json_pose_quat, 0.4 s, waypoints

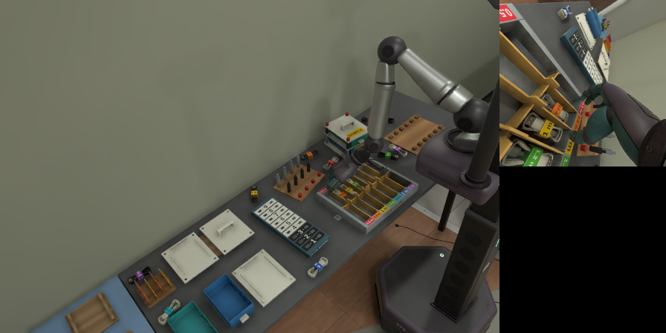R 404 265 76, 42 1 -91, 3 100 3, 66, tips 15 6 124, 23 87 125, 6 85 126, -10 40 66, -21 39 59. Base. Camera -389 1202 1298, 63 -41 -66, -63 -77 -12
{"arm": {"position": [0.404, 0.265, 0.076], "rotation": [0.216, 0.018, 0.976, 0.010], "gripper": 0.066, "thumb": [0.015, 0.006, 0.124], "index": [0.023, 0.087, 0.125], "middle": [0.006, 0.085, 0.126], "ring": [-0.010, 0.040, 0.066], "little": [-0.021, 0.039, 0.059]}, "base": [0.000, 0.000, 0.000]}

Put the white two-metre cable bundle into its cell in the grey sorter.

{"arm": {"position": [0.458, 0.342, 0.096], "rotation": [0.154, 0.122, 0.981, -0.007], "gripper": 0.040, "thumb": [0.015, 0.017, 0.125], "index": [0.023, 0.074, 0.125], "middle": [0.006, 0.073, 0.125]}}
